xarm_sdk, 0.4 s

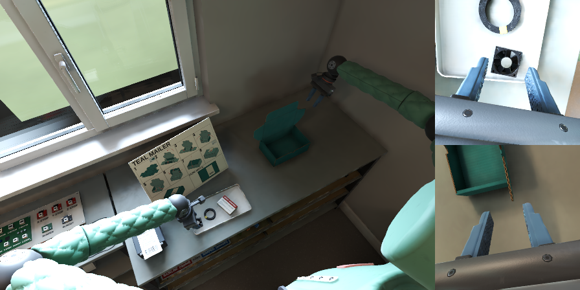R 929 -429 222, -8 40 -91, 98 21 0, 41. L 551 284 51, 1 -24 -97, -100 -4 0, 50. Base. Camera 112 257 1180, 58 -13 -80, -26 -96 -4
right.set_servo_cartesian([929.3, -428.8, 221.6, 179.9, -23.8, 102.0])
right.set_gripper_position(313)
left.set_servo_cartesian([551.3, 284.1, 50.8, -179.8, -14.2, -87.5])
left.set_gripper_position(387)
base.move(0.0, 0.0, 0.0)

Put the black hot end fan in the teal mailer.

right.set_servo_cartesian([930.2, -428.7, 220.9, 179.9, -23.9, 102.0])
left.set_servo_cartesian([553.1, 277.0, 21.0, -179.7, -14.1, -87.5])
